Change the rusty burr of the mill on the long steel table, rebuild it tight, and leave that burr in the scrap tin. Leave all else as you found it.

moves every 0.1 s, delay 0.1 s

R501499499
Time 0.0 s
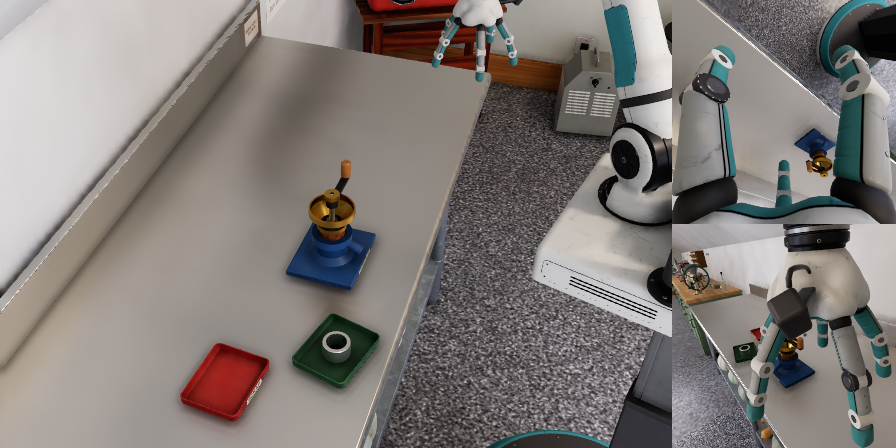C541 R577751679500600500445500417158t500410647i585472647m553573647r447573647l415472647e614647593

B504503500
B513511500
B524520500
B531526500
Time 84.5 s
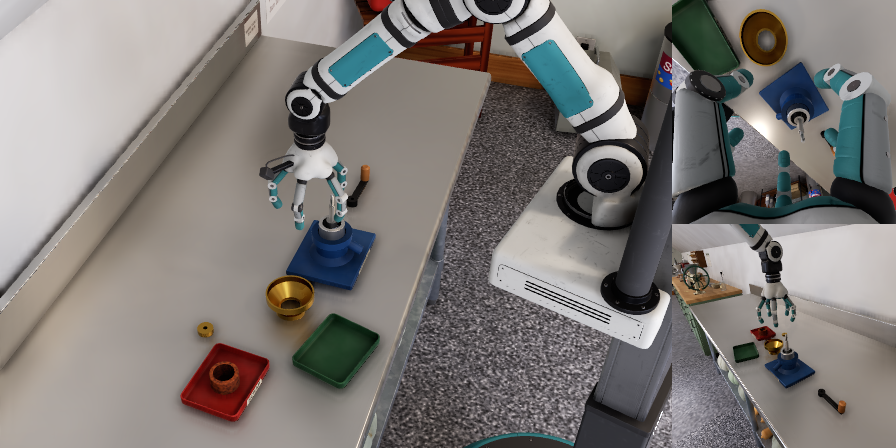C541 R487780582500600501532499595117t500434647i562480647m539554647r461554647l437479647e561651560

R481533465
R486542473
R491546481
R496541490
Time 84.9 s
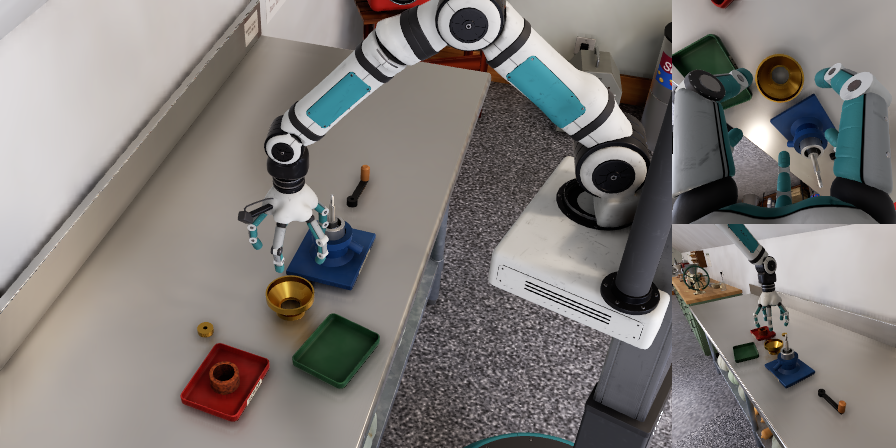C541 R478794566501600501532499595118t500433646i563480647m539554647r461554647l436479647e550660554

R499532496
R502517499
R502505500
hold
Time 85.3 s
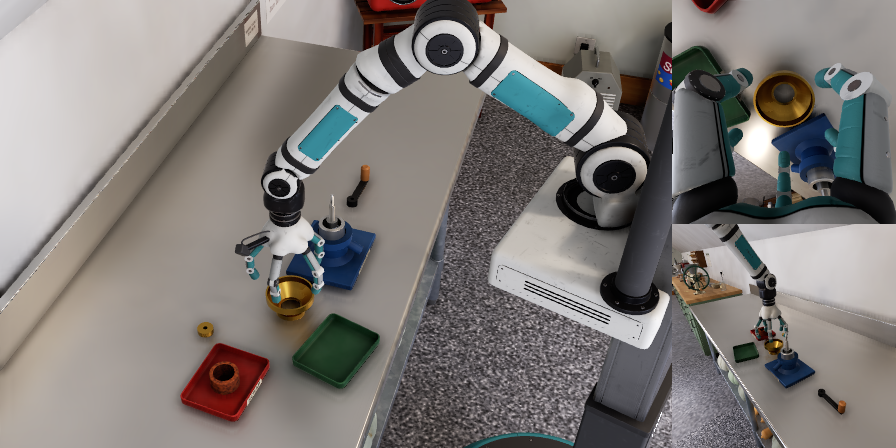C541 R477809563501600501532499595118t500433646i563480647m539554647r461554647l436479647e543669554

hold
hold
R502509501
R503520501
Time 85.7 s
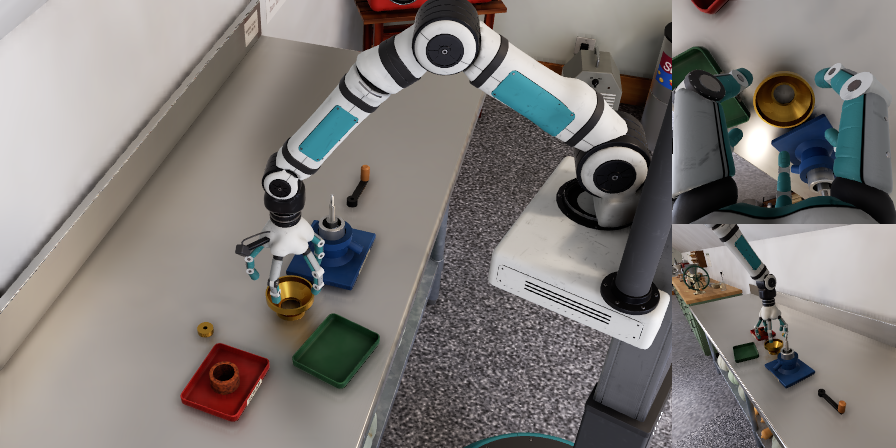C541 R477808563500600500532499595118t500433646i563480647m539554647r461554647l436479647e543669554

R503527501
R502527501
R502521500
R502514500
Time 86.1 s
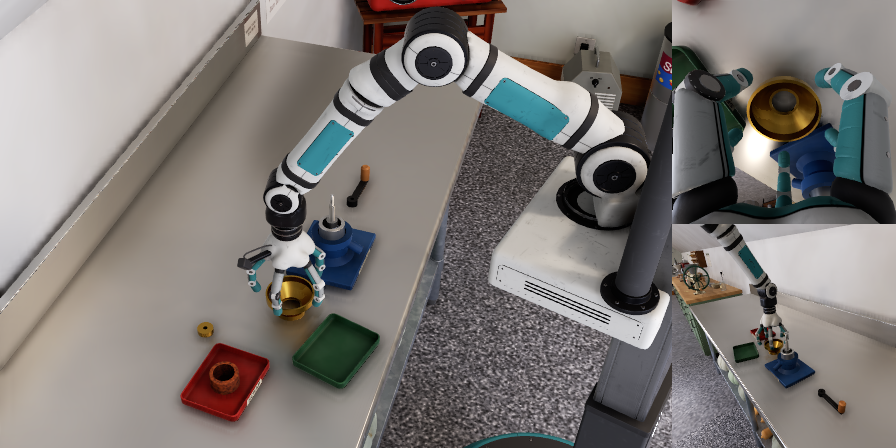C541 R477817564500600500532499595118t500433646i563480647m539554647r461554647l436479647e539676555

R502506500
hold
hold
Rt500502500i498500500m499499500r501499500l501500500
Rt500506500i495501500m497496500r503496500l505501500
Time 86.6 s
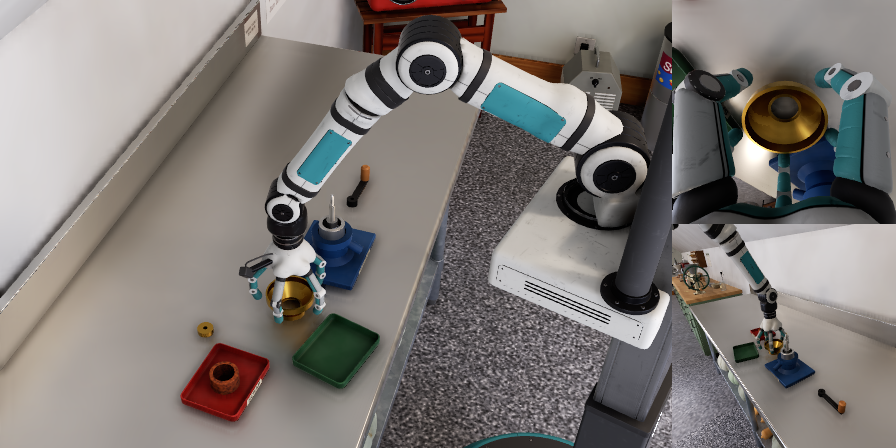C541 R477823564500600500532499595118t500433646i563480647m539554647r461554647l436479647e538678555

Rt500509500i492503500m495493500r505493500l508503500
Rt500510500i490503500m494491500r506492500l510503500
Rt500508500i490503500m493491500r506491500l510504500
Ri495502500m497496500r503496500l505502500
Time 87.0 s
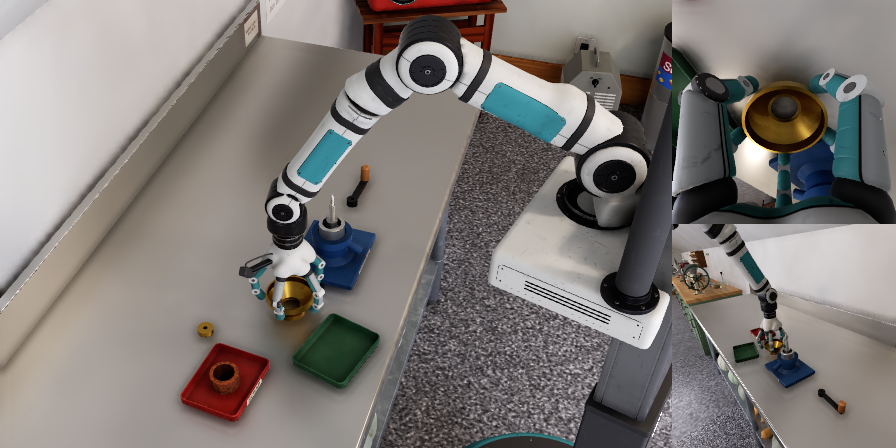C541 R477823564500600500532499595099t500443647i554482647m534546647r466547647l445482647e538678555

Rt500498500i501500500m500501500r500500499l501500500
Rt500504499i493502499m496494499r504494499l507502499
Rt500510499i485505498m491487498r509487498l514505498
Rt500515498i479507496m487482496r513483496l520507496
R501497500
R501490500
R501479501
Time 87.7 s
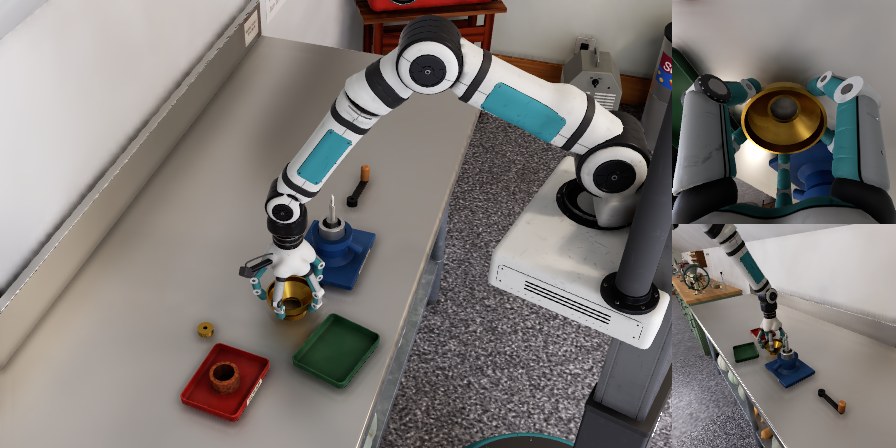C541 R477823564500600500532500595094t500445646i552483646m532544646r468544646l448483646e538678555

R502464503
R505453505
R506447508
R508446511
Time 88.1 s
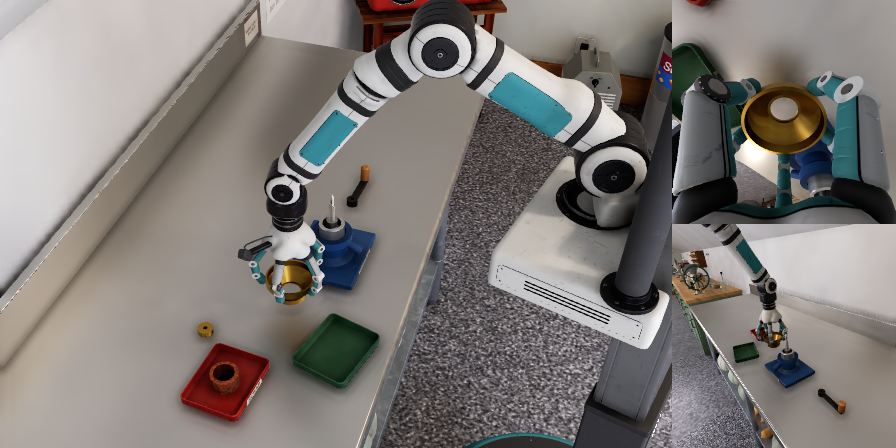C541 R477809565500600501532500595094t500445646i552483646m532544646r468544646l448483646e544669555

R510447516
R512449521
R516454526
R519459532
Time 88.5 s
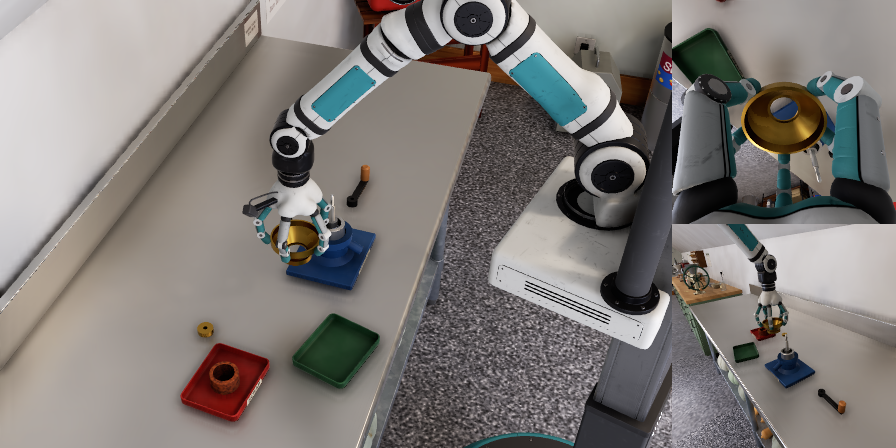C541 R481787571500600500532500595094t500445646i552483646m532544646r468544646l448483646e555655556

R522466537
R524473542
R526484545
R526494545
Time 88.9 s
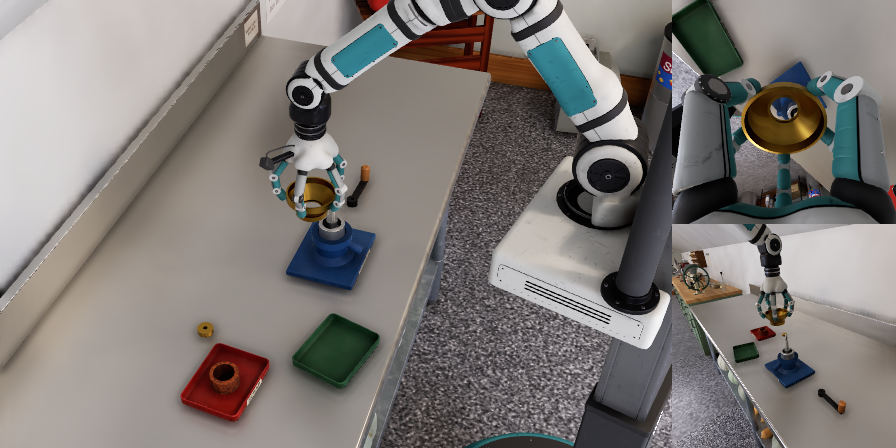C541 R490773587500600500532500595094t500445646i552483646m532544646r468544646l448483646e567648561

R521504536m488484496r511483496l520505496
R515511525
R509509512
hold
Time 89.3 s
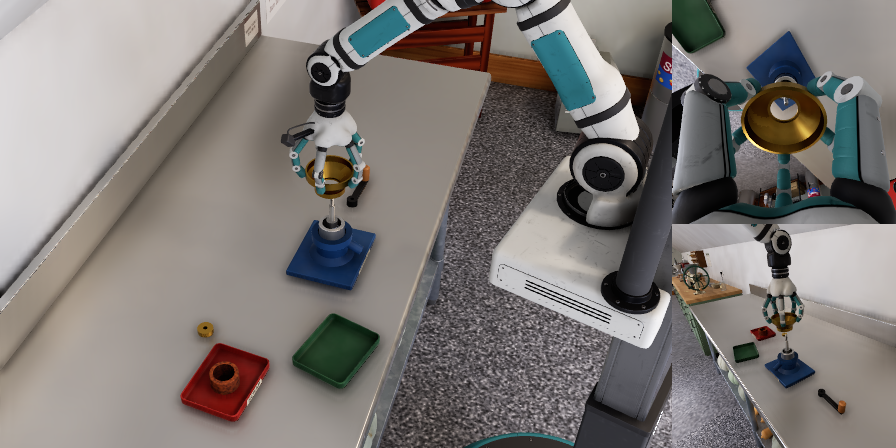C541 R498774602500600500532500595094t500445646i552483646m532544646r468544646l448483646e570647567

hold
hold
hold
hold
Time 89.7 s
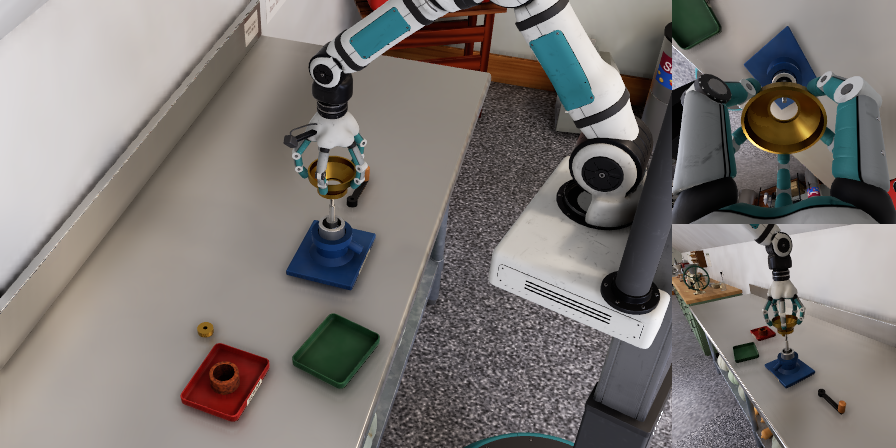C541 R499775603500600500532500595094t500445646i552483646m532544646r468544646l448483646e569647567

R501509501
R501520501
R501529501
R501531501
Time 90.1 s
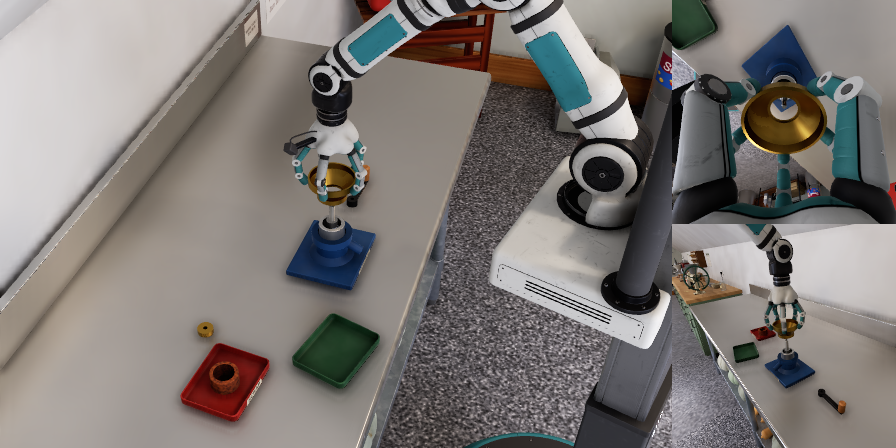C541 R498781603500600500532500595094t500445646i552483646m532544646r468544646l448483646e567649568

R502532500
R502531500r512484497
R502524500
R502516500
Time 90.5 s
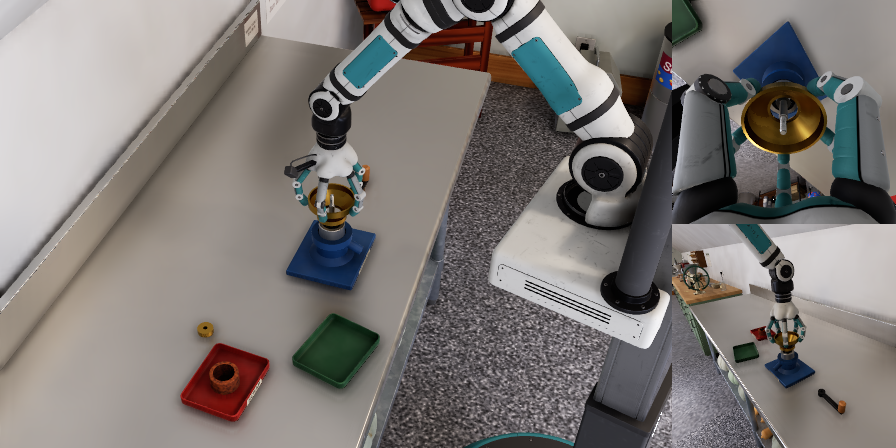C541 R498795603500600500532500595094t500445646i552483646m532544646r468544646l448483646e561656572

R502511500
R502508500
R502504500
hold
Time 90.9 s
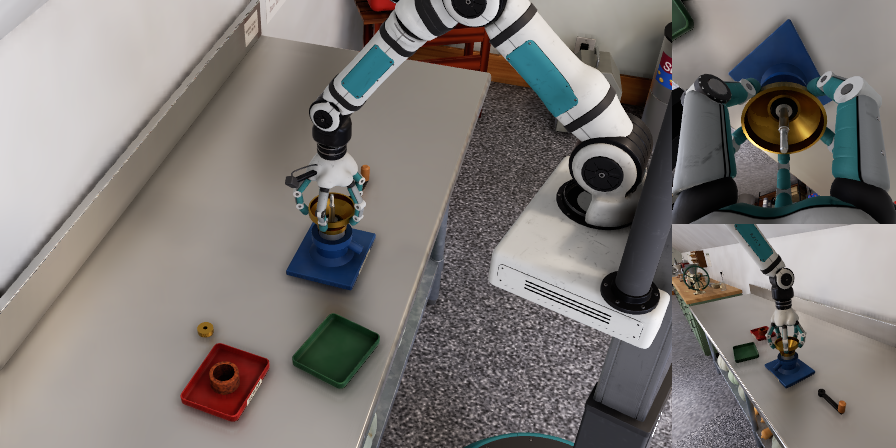C541 R499800603500600500532500595094t500445646i552483646m532544646r468544646l448483646e558659573

hold
R501500500t500510499i485504498m491488498r509488498l515505498
Rt500503500i495501500m497496500r503496500l505502500
Rt500499500i501500500m500501500r500501500l500499500
Rl499500500
Rt500499500m500501500r500501500
R502499501i501500500r499500500l499500500
R502491500t500497500i503499500m502502500r498502500l498499500
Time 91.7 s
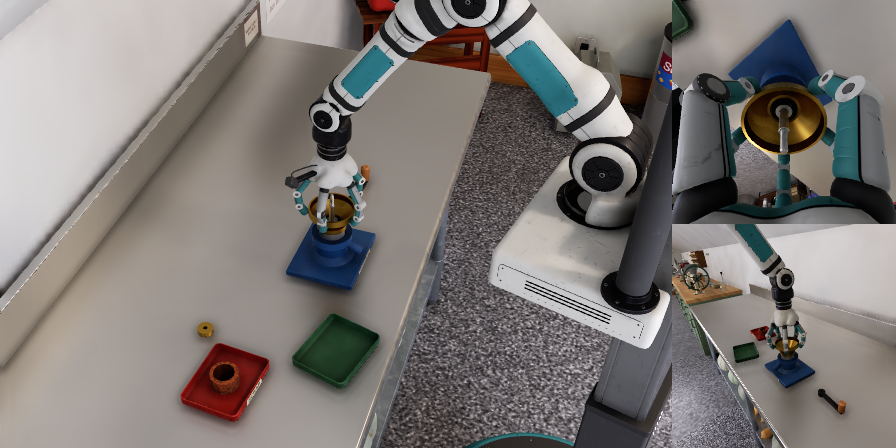C541 R499800603500600500532500595098t500443647i554483647m533546646r467546646l446482647e558659573

R502480500t500494500i506498500m504505500r496505500l494498500
R501465500t500495500i505498500m504504500r497504500l495498500
R502456502t500498500i503499500m502502500l497499500
R505458512r500501500
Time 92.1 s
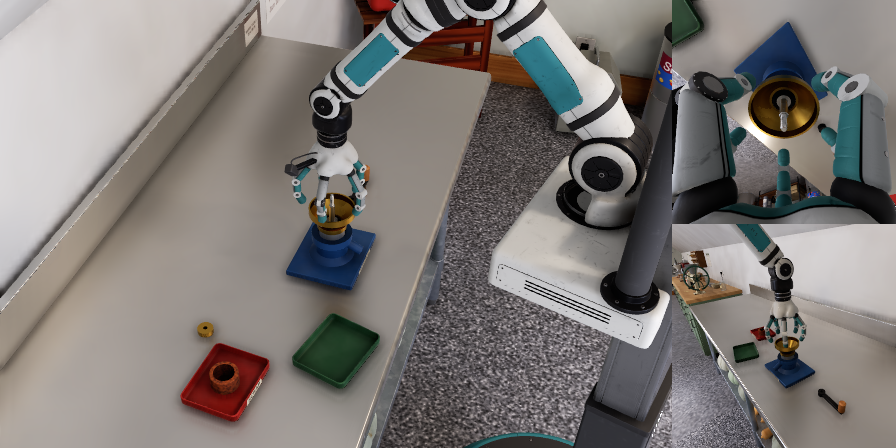C541 R498789603500600501532499595108t500438647i559481647m536550647r463550647l441481647e561655571

R508468524499501500500
R511483538
R514497547
R516508551500501500500
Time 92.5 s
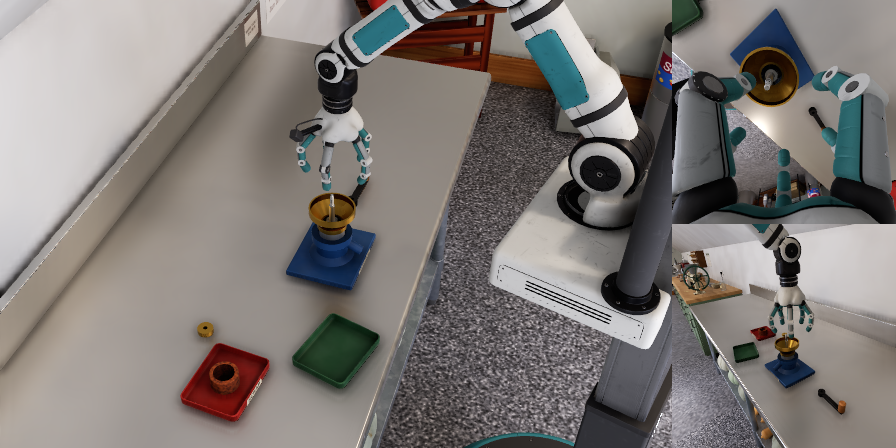C541 R502778615500600500533500594108t500438647i559481647m536550647r464550647l441481647e568650572

R516515550
R515521547501501500500
R514525545
R513530542501501500500
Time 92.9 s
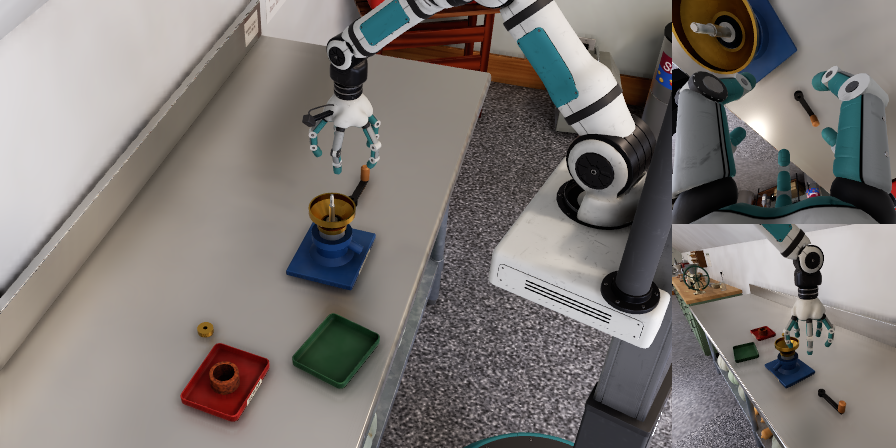C541 R508786636500600500534500594108t500438647i559481647m536550647r464550647l441481647e568657584

R512536538
R511541531
R509543524501501500500
R506539514
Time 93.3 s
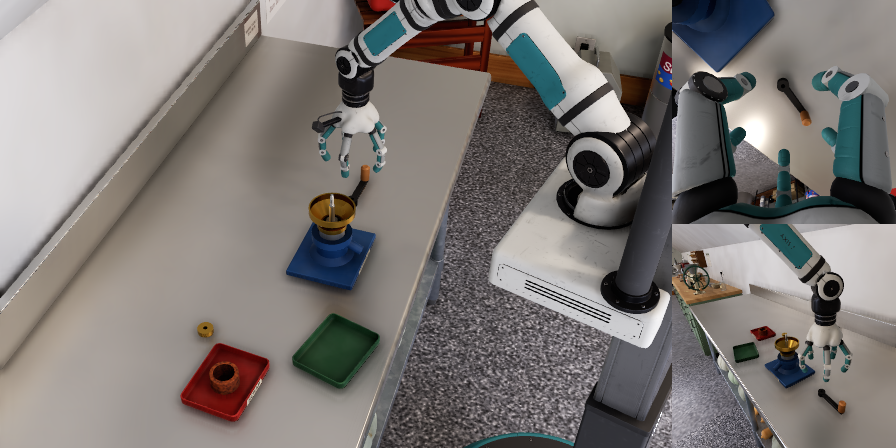C541 R512802652500600500535500594108t500438647i559481647m536550647r464550647l441481647e565669596

R502531506
R501516501
hold
hold
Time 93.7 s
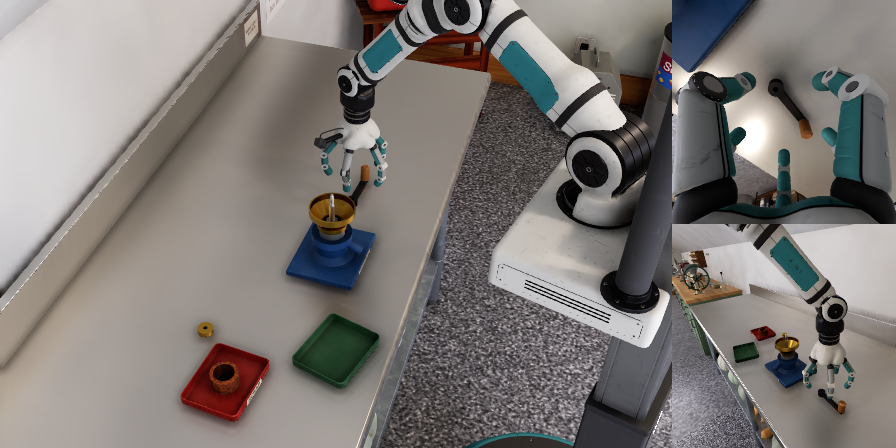C541 R513813654500600500536500593108t500438647i559481647m536550647r464550647l441481647e562679601

R501499500
hold
hold
hold
hold
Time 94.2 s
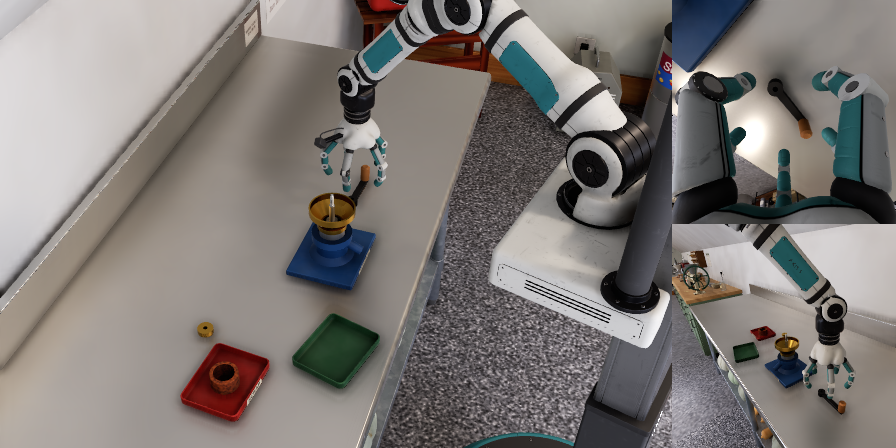C541 R513813655500600500536499593108t500438647i559481647m536550647r464550647l441481647e562679601

R501499499
R501499498
hold
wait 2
R501512499
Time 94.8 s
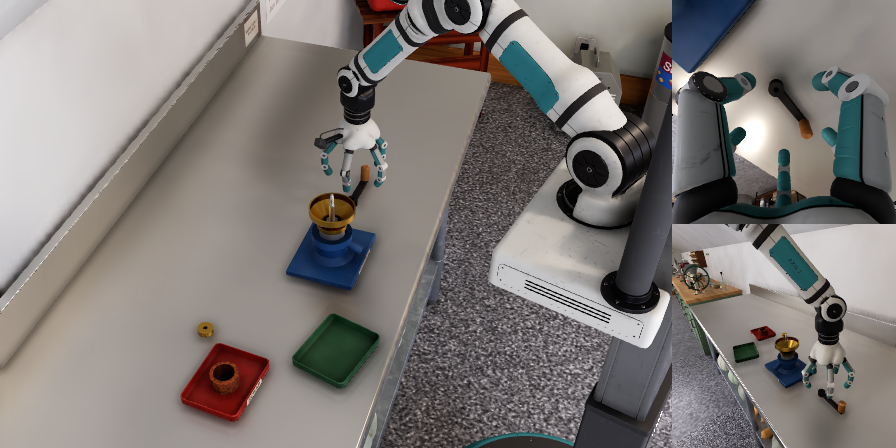C541 R513813654500600500536499593108t500438647i559481647m536550647r464550647l441481647e562678601

R501525498
R501533498
R501533499
R502527499
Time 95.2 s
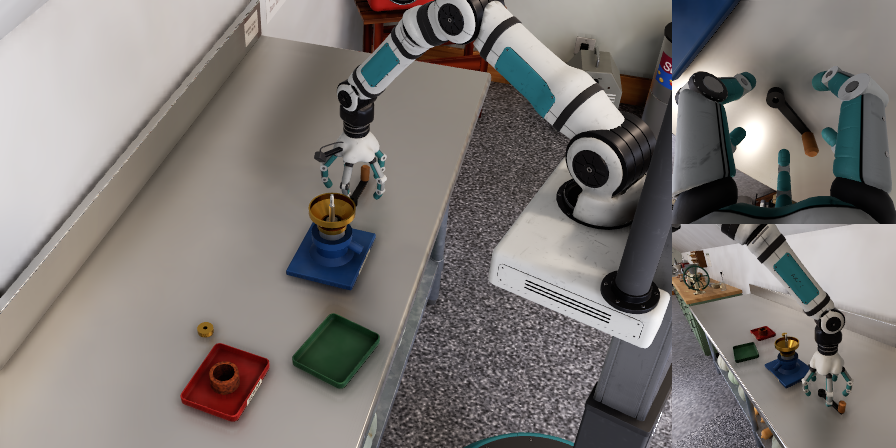C541 R513824654501600500536500593108t500438647i559481647m536550647r464550647l441481647e560684603

R501517500
R501507500
hold
hold
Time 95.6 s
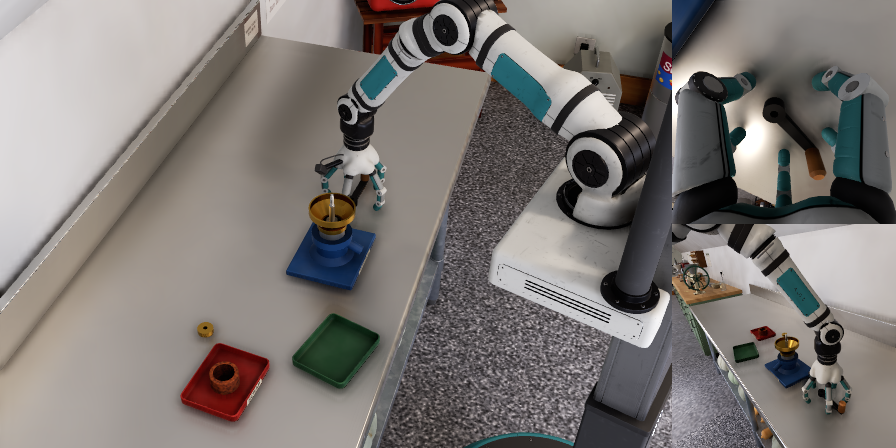C541 R513831654500600500536500593108t500438647i559481646m536550647r464550647l441481647e558691605

Rt500504500i496501500m498497500r502497500l503501500
Rt500507500i493502500m496494500r504494500l506502500
Rt500510500i490503500m494492500r506492500l509503500
Rt500510500i489503500m494491500r507491500l511504500
Rt500511500i489504500m493491500r507491500l511504500
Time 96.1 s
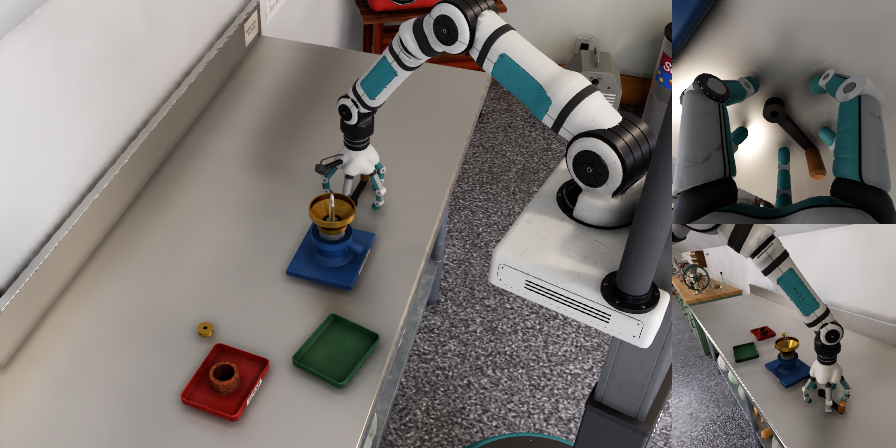C541 R513831654500600500536500593095t500445647i554483647m533545647r467545647l446482647e558691605

Rt500511500i489504500m493490500r507491500l511504500
Rt500511500i489504500m493490500r507490500l511504500
Rt500511500i489504500m493490500r507490500l512504500
Rt500511500i489503500m493491500r507490500l512504500
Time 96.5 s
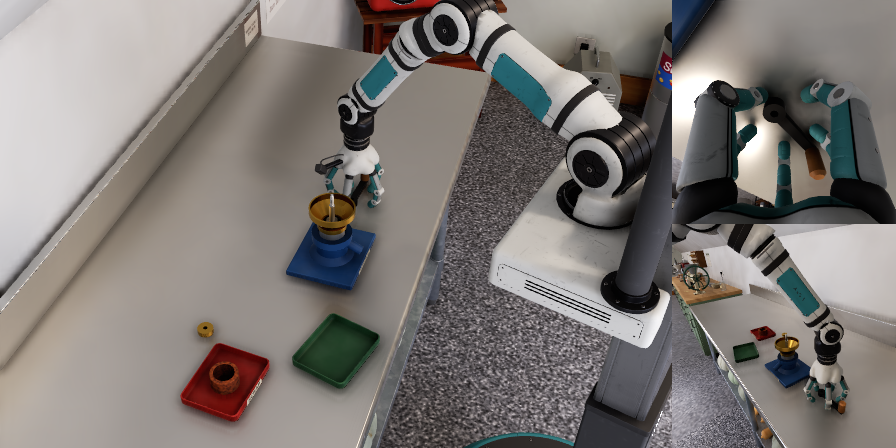C541 R513831654500600500536500593068t500459647i541487647m524534647r475534647l459487647e558691605

Rt500498500i488503500m493491500r507491500l512504500
Ri488504500m493491500r507491500l511504500
Ri488504500m493490500r507490500l511503500
Ri489504500m493490500r507490500l511503500
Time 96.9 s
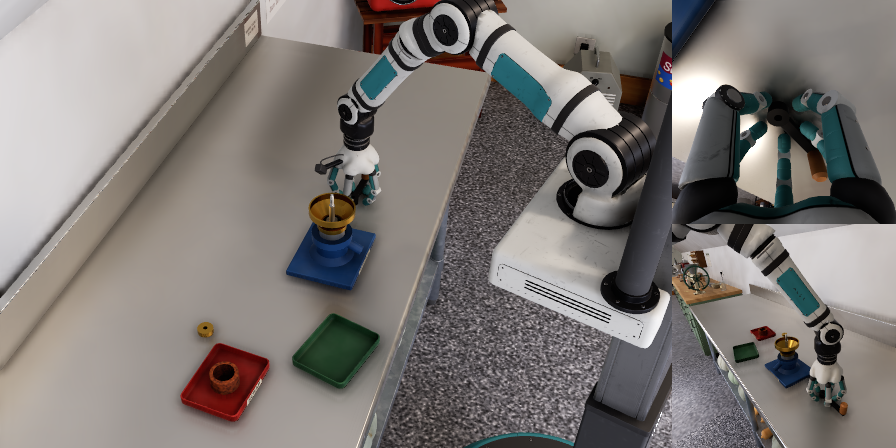C541 R513831654500600500536500593048t500462647i527491647m517523647r484523647l472491647e558691605

Ri489504499m500500499r500500499l512504499
Rt500506499i495502497m495495496r505495496l506502497
Rt500515495i486504490m488486489r512486489l513505490
Rt500522491i479507483m482477482r518477482l521507483
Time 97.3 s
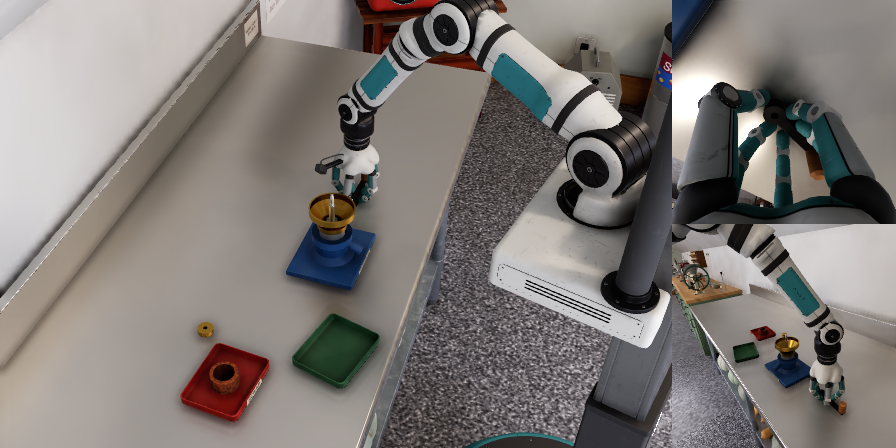C541 R513831654500600500536499593041t500461647i515495646m515517647r486517647l485495646e558691605

Rt500521490i478507483m481478481r519478481l522506483
R501494499t500518492i479504485m481484485r519484484l521502485
R501486498i479503486m481486486r519485485
R500475495l521501486
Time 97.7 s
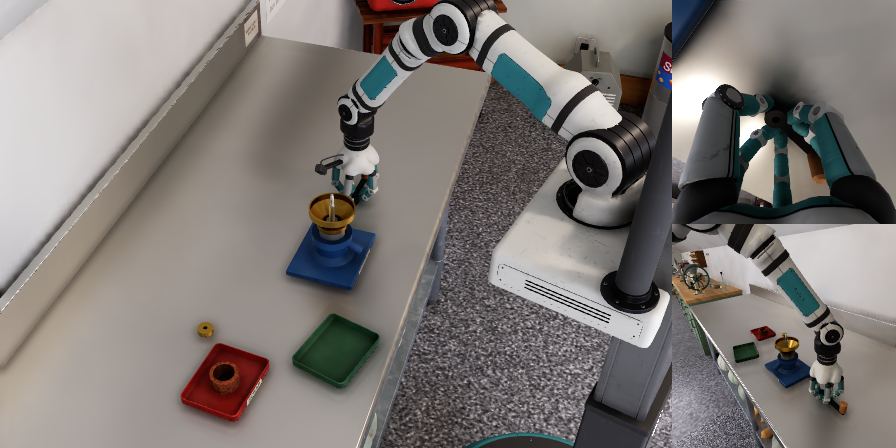C541 R513831654500600500536500593029t500467645i513498643m513510643r487510644l487498642e558690605

R498463490
R496455483500499500500
R494454477i479502485m480487485r520486485l521500486
R493456472
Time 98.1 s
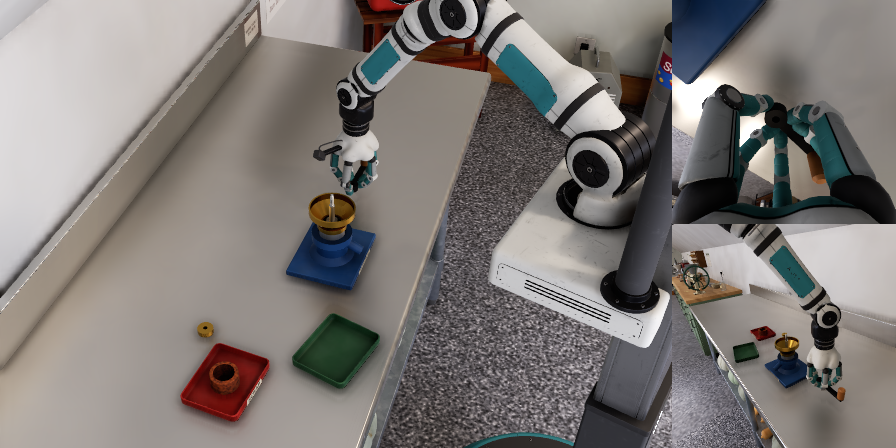C541 R512816650500600500535500594029t500467645i513498643m513510644r487510644l487498642e561678600

R492458469
R492461467499499500500i479501486m479487485r521487485l521498486
R491463465
R491465462500499500500t500518492i479500486m478488485r522487485
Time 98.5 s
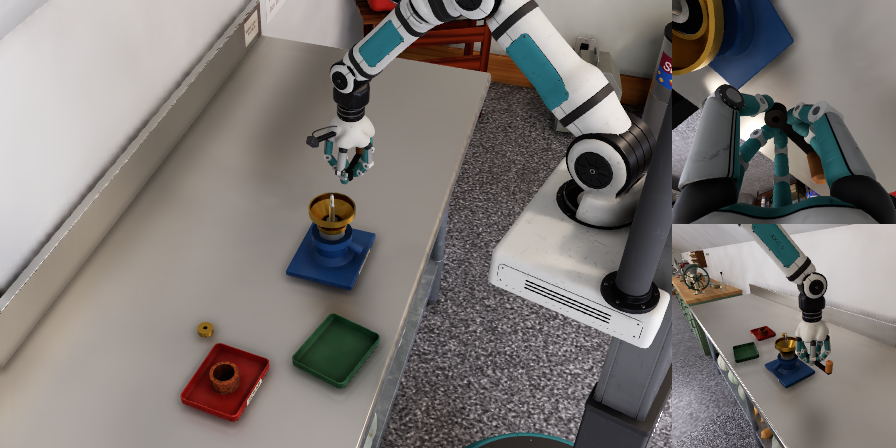C541 R508799637500600500534500594029t500467645i513498643m513510643r487510644l487497642e563664589

R490467461500499499500
R489470459r522488485l521497486
R489474458
R491484462500499500500i478499486m477489485r523488485l522496487
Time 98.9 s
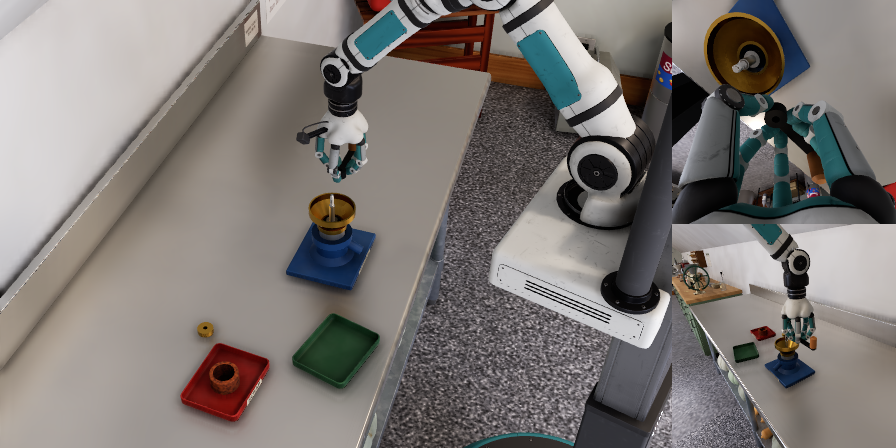C541 R504786622500600500533499594029t500467645i513497643m513510643r487510644l487497642e566654577

R494497472
R497504484
R499503494i478498486m476490485r524489484l522495486
R501500499
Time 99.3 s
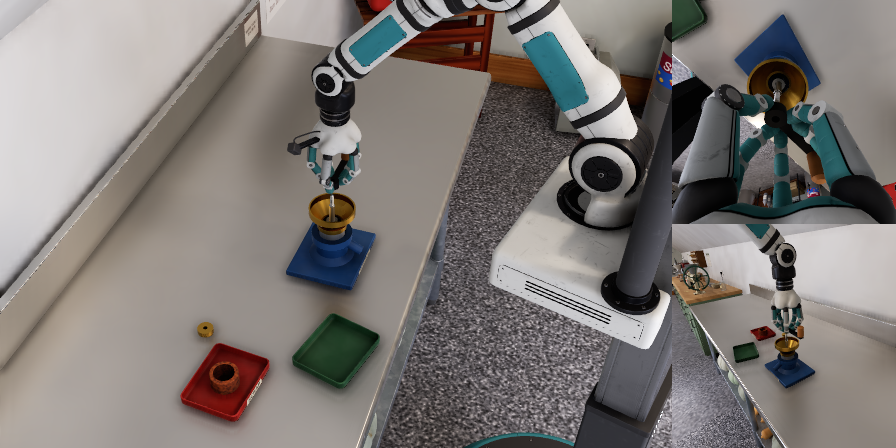C541 R500782607501600501532499595029t500466645i513497643m513510643r487510644l487497643e566651571

hold
hold
Ri478497486m475490485r525490484l522494486
hold
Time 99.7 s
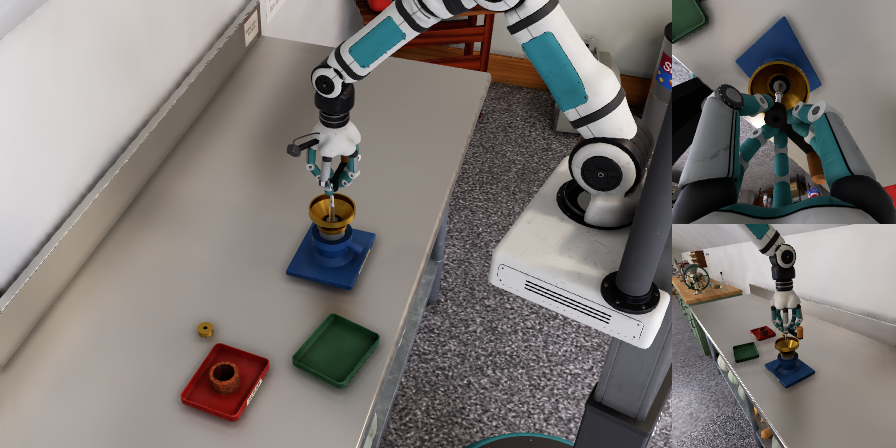C541 R500783607501600500532500595029t500466645i513497643m513510644r487510644l487497643e566651571

hold
Rt500519491i478496486m474491485r526490484l522493486
hold
R502499501
Rm473492485r527491484l523492486
hold
Ri477495485m473492484r528491483l523491486
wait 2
R502501501t500520491m472493484r528492483l522490486
R502503501
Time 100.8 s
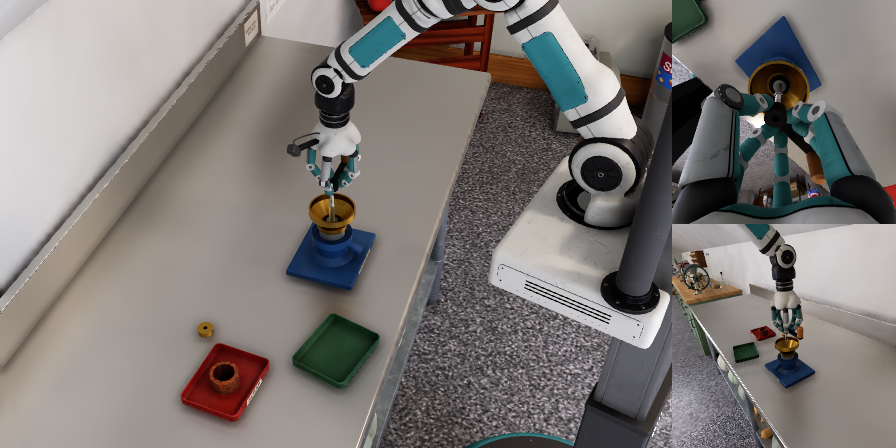C541 R500783607501600500532500595029t500466645i513496643m513510644r487510644l487496643e566651571

R501504500i477494485r529492483
R501504500
R502504500
R502504500t500520490i477493485l523489486
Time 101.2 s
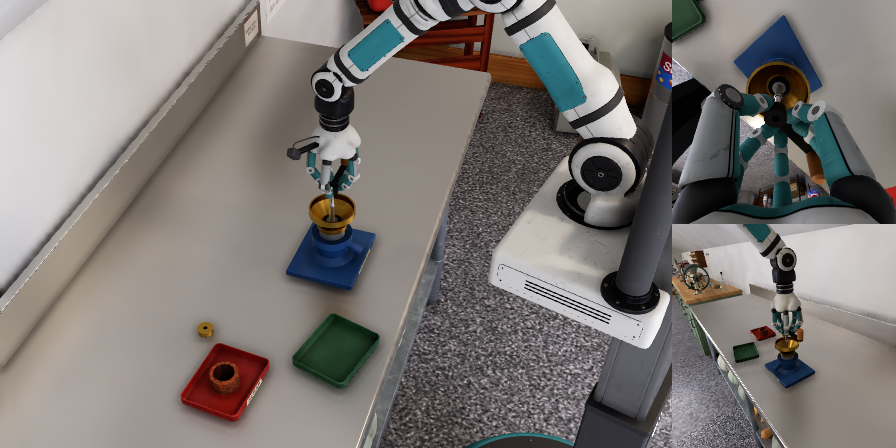C541 R500785607501600500532500595029t500466645i513496643m513510644r487510644l487496643e565652571

R502504500
R501504500l522488486
R501504501
R502504501
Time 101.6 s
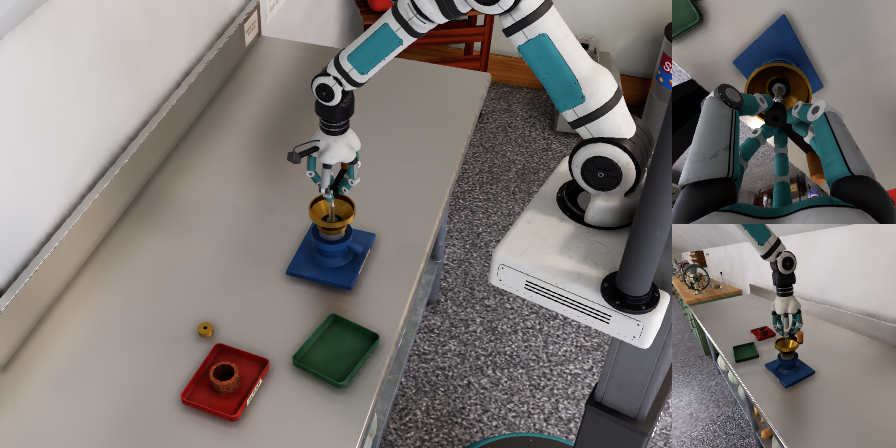C541 R500787607501600500532500595029t500466645i513496643m513510644r487510644l487496643e564653572

R502504500
R502504500
R502504500
R502504500t500521490i477492486r529493483
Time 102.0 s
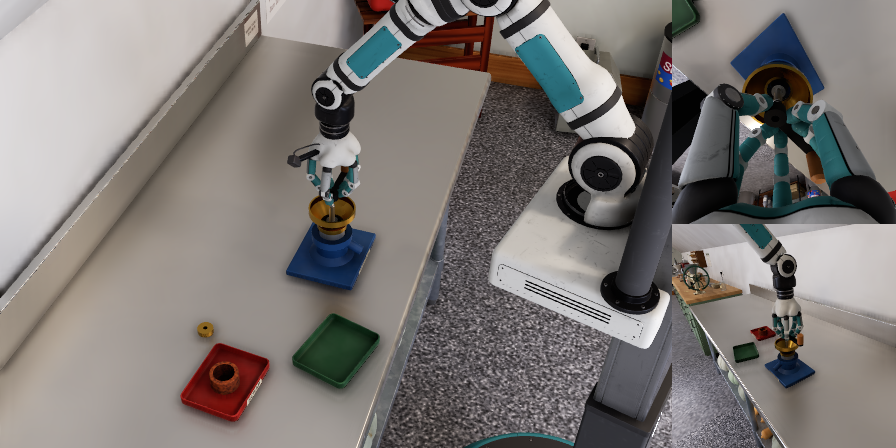C541 R500790607501600500532500595029t500466645i513496643m513510644r487510644l487496643e563654572

R501504500
R501504500
R502504500
R502504500
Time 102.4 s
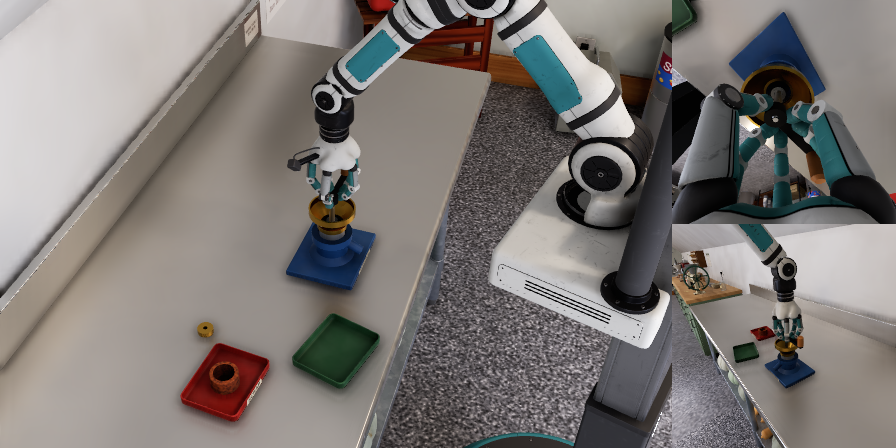C541 R500792607501600500532500595029t500466645i513496643m513510644r487510644l487496643e562655573

R502504500
R501504500
hold
hold
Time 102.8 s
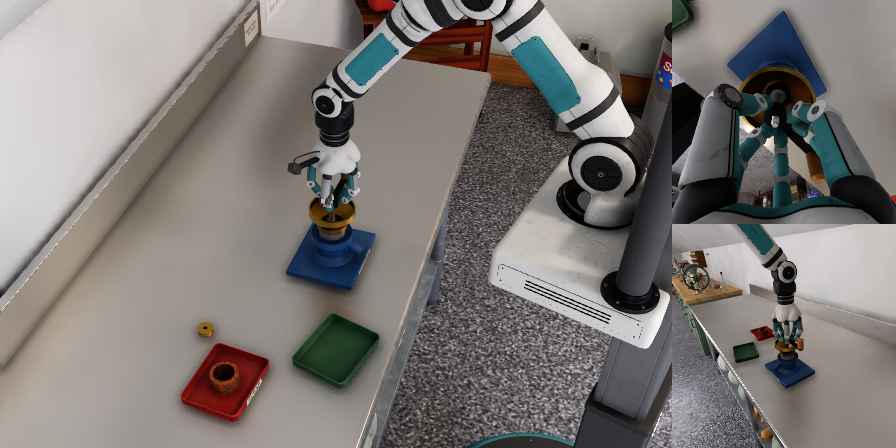C541 R500794607501600500532500595029t500466645i513496643m513510644r487510644l487496643e561656574

hold
R502500500t500516493i482497489m479493488r522492487l517495490
Rt500506498i494499497m494497497r506497497l506498497
Rt500499500i500499500m500501500r500501500l500499500
Ri500499500m500501500r500501500l500499500
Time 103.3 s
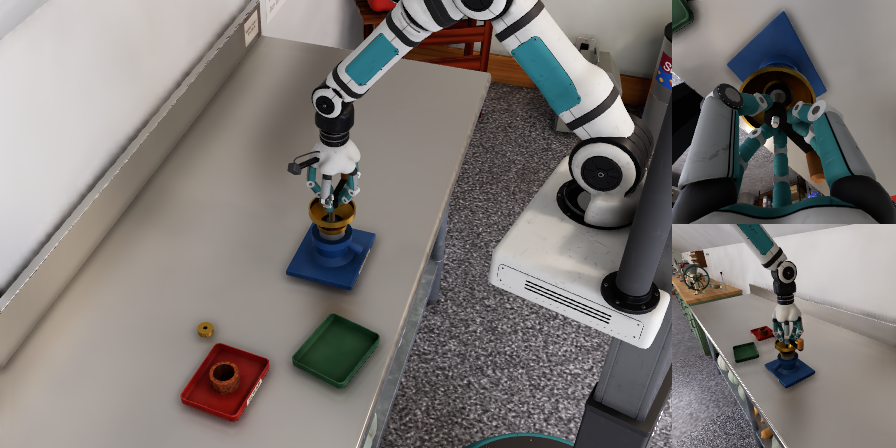C541 R500794607500600500532500595030t500465645i513497643m513510644r486510644l486496643e561656574

Rt500499500i500499500l500499500
R502498500i500499500m499501500r501501500l499499500
R502491500t500497500i502498500m500503500r500503500l497498500
R501481500500499500500t500492501i510495501m504510501r496510501l489495501
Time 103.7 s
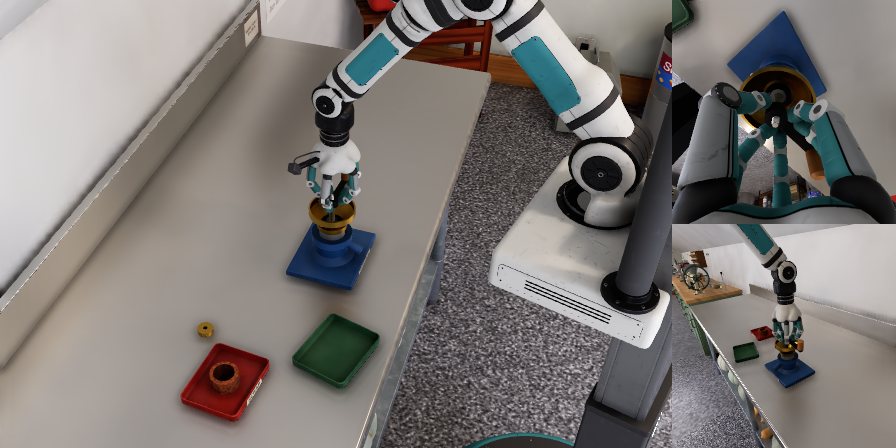C541 R500794607501600500532500595034t500463645i515497644m515512644r485511644l484496643e561656574

R501467500500492501500t500491501i518492501m508518501r492518501l481492502
R498460497500485501500i520492502m508517502r492517502l481493502
R488468488500479500500t500498501i514495502m505511501l488496502
R476482478500474499500r498505501
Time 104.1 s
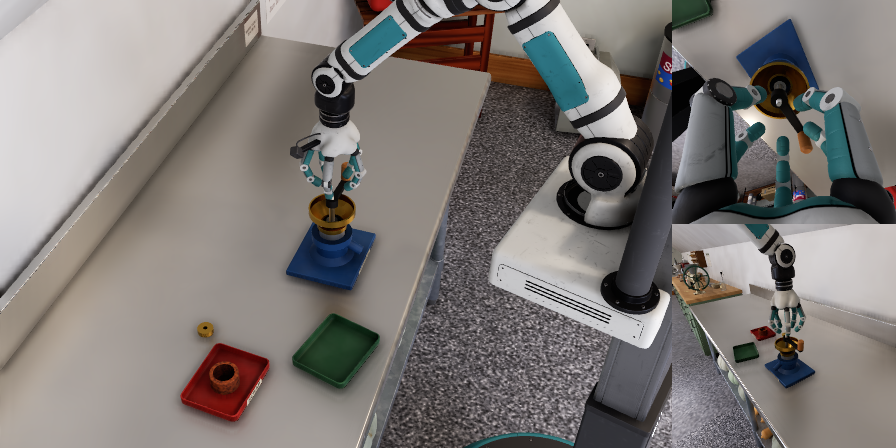C541 R499780606500600501518500598062t500454646i533489645m522529646r478528646l466489645e566651570

R467498470500469499500t500502501i502500501
R463507466499466500500t500502500
R463514465499464500500t500503500
R464516466500462501500t500503500
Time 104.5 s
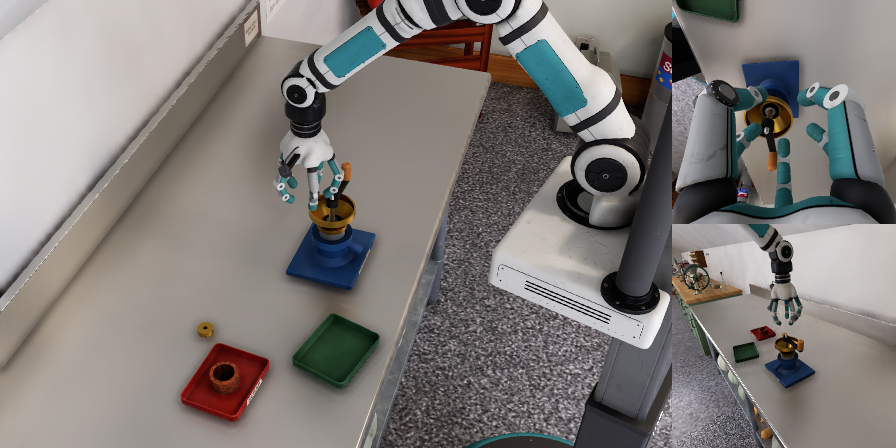C541 R484780593501600500471500596065t500456647i537488647m523531646r477531647l464488646e561653565

R464518467500460501500t500503500
R464520467500459501500t500503500
R465522467499459500500
R466522468499459500500
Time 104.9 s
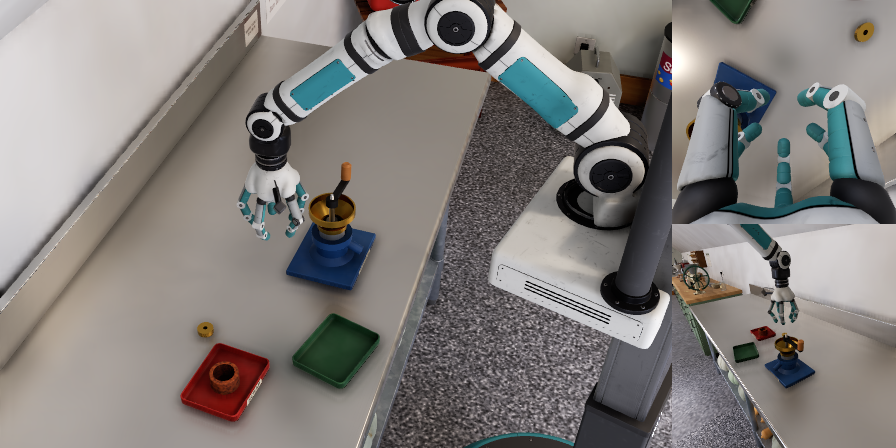C541 R468789578500600501422500563062t500460647i537488647m523531646r477531647l464488646e549663560

R466523469500460501500
R466524468500461501500
R467525468500463501500
R467526469499465501500
